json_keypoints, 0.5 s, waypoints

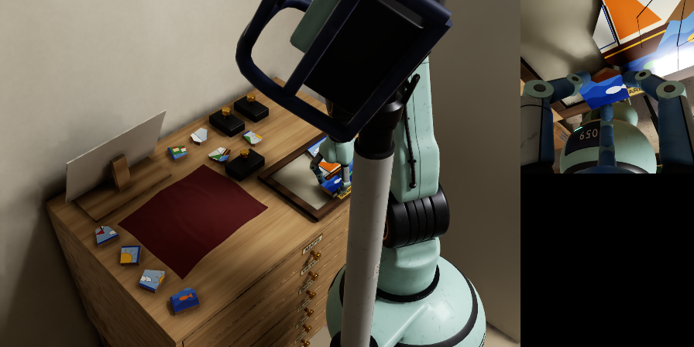R 272 -157 44, -1 0 -100, -82 -57 1, 45, tips 0 -31 147, 25 15 147, -27 15 147. Base. Camera -316 697 1027, 52 -51 -69, -70 -71 0
{"arm": {"points": [273.0, -157.4, 164.1, 298.8, -138.6, 43.9, 245.2, -175.6, 44.3], "thumb": [0.0, -31.2, 146.8], "index": [25.4, 14.5, 147.0], "middle": [-27.5, 14.9, 146.6]}, "base": [0.0, 0.0, 0.000]}

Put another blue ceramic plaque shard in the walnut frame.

{"arm": {"points": [275.1, -160.8, 157.6, 294.9, -146.2, 37.5, 253.4, -174.8, 37.7], "thumb": [0.0, -25.0, 145.0], "index": [19.5, 10.8, 145.2], "middle": [-21.0, 9.5, 144.5]}, "base": [0.0, -0.2, 0.000]}
